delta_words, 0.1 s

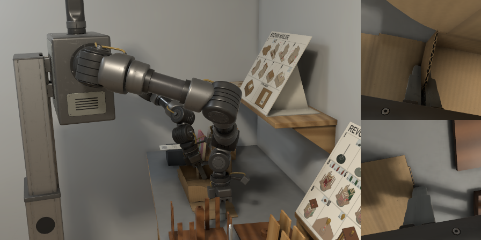R 126 699 1457, 3 100 -1, 16 -1 -99, 0. L 82 694 1845, 40 92 5, 11 0 -99, 3. Base. Camera 711, -1 23 97, 100 3 0

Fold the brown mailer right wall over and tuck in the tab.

R up 6 away 5 tipaway 2 tipright 6 L right 1 down 11 away 1 tipaway 0 open 1 B500500500
